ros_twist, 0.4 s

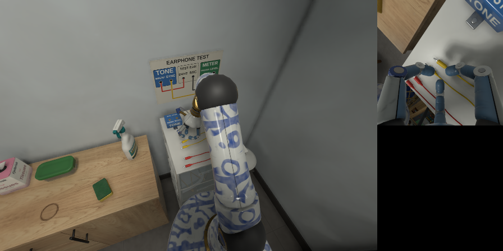R 518 73 45, -13 35 -93, 35 -86 -37, 24, tips 0 -20 133, 18 10 133, -17 10 132. Base. Head -9 48. Camera 18 139 693, 66 -10 -74, -16 -99 0

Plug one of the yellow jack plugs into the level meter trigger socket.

twist: {linear: {x: 0.003, y: 0.000, z: -0.033}, angular: {x: 0.01, y: 0.00, z: -0.01}}
gripper: {position: 0.024}
thumb: {thumb_x: 0.000, thumb_y: 0.000, thumb_z: 0.000}
index: {index_x: 0.000, index_y: 0.000, index_z: 0.000}
middle: {middle_x: 0.000, middle_y: 0.000, middle_z: 0.000}
cmd_vel: {linear: {x: 0.000, y: 0.000}, angular: {z: 0.000}}
head: {pan: 0.00, tilt: 0.00}
